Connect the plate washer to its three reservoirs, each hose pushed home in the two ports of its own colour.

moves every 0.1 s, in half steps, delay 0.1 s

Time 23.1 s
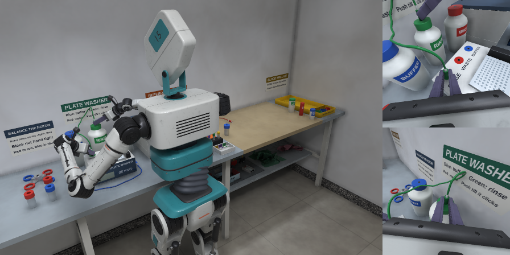C524 R342653633415548520523500597014e474621618 L347682590516565574597502478014e376662481

L501516498
L501514498
hold
hold
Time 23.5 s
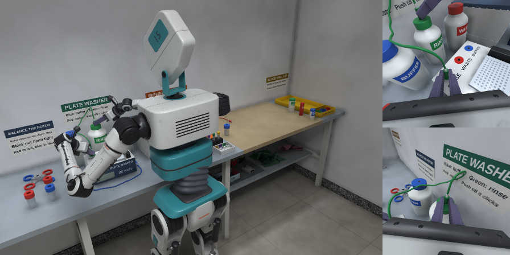C524 R342654633415548520523500597014e474621619 L347682590515567573597502478014e375662482

R499576502 L501526498
R499580502 L500536497
R499584502 L500548497
R499588502 L500560497
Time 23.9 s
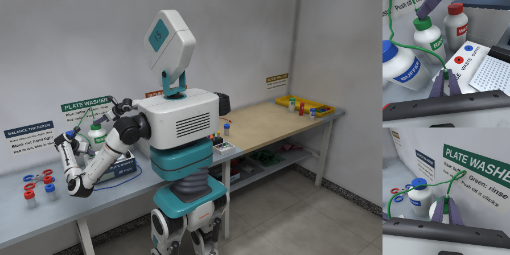C524 R342654633415548520523500597014e474621618 L347682590515566573597503478014e375662482

L500570497
L500578497
L501580498
hold
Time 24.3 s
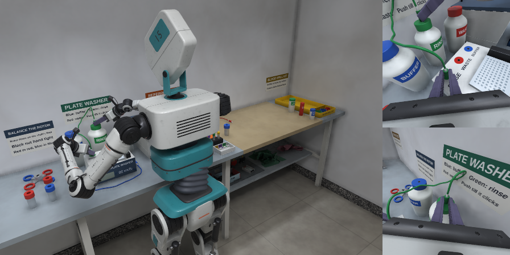C524 R342654633414547520523500597014e474622618 L347682590516563576597503477014e377663481

hold
R487516510498500499500 L488514508498500499500
hold
R488516508
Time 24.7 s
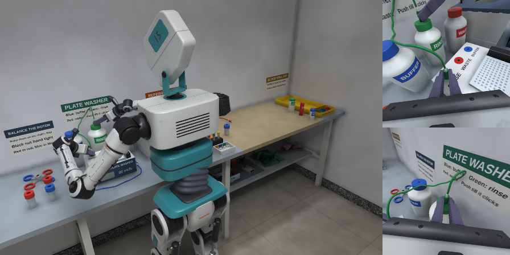C524 R342654633414546520523500597014e475622619 L347682590518562576597501476014e377663481

L489514507
hold
R496516507500502494500
R502514507498502487500 L495510503489496504500
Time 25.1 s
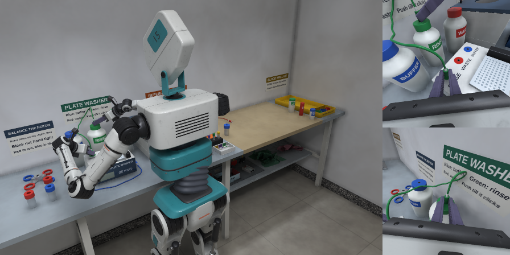C524 R341654633414547519522500598014e474622618 L347682590518563576597501476014e377663481

R509512508496504480500 L500504500480494504500
R509508508497504485500 L501500498485496503500
R509504508 L500496497
R508504507501502496500
